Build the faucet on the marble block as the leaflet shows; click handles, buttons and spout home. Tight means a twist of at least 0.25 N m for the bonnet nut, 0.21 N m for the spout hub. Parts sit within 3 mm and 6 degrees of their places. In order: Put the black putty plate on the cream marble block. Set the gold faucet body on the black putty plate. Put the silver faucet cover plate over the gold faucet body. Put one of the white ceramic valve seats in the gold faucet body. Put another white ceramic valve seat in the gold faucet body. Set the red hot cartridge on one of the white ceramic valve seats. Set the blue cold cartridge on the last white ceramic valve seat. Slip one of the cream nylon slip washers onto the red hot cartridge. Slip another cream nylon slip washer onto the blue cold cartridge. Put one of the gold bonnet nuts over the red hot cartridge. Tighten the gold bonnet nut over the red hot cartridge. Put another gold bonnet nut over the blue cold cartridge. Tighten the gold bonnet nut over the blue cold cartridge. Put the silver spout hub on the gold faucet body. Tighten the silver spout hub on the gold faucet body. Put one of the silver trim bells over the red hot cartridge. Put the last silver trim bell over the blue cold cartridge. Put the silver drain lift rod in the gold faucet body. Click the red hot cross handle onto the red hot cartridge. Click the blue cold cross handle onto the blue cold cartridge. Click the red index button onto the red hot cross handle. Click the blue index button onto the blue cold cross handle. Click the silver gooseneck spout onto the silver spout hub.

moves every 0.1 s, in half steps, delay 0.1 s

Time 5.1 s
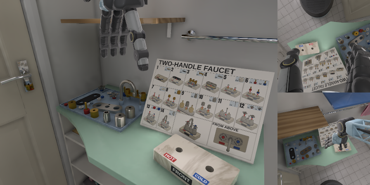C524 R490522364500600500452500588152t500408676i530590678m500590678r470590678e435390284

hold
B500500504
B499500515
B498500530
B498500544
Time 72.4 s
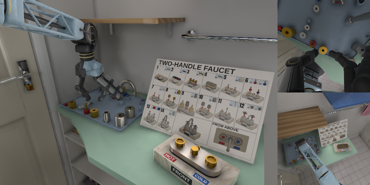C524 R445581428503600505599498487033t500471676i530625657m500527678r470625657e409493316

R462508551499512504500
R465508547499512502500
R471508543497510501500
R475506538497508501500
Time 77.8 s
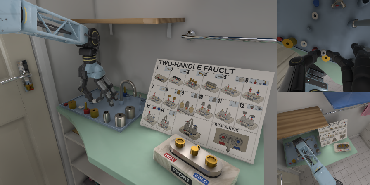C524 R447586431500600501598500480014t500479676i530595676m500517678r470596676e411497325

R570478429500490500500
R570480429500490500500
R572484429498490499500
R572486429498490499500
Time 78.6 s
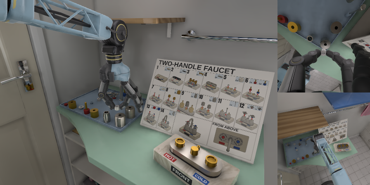C524 R480579399500600500600500496014t500479676i530595676m500517678r470595676e415491305

R577492433500490500500
R577494433498490499500
R579496434498490499500
R575494432500490500500
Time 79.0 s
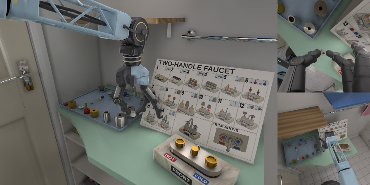C524 R495577386500600501600500503014t500479676i530595676m500517678r470595676e417490302

R577496433500488500500
R577498433498488499500
R577498433498490499500
R574498436500490500500
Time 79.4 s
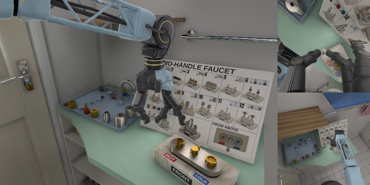C524 R512577371499600500599500512014t500479676i530595676m500517678r470595676e422491300

R571498439501490498500
R561504449499492497500
R549508460498494499500
R533510471
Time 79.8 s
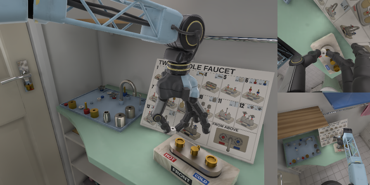C524 R528577358500600500598500519014t500479676i530595676m500517678r470595676e430493300

R519514481500498500500
R509510492
hold
hold
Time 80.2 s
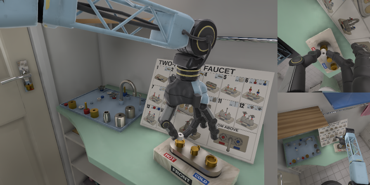C524 R530579356499600501598501520014t500479676i530595676m500517678r470595676e431494300

hold
hold
R500500500499500497500
R501502498500500494500
R501506498
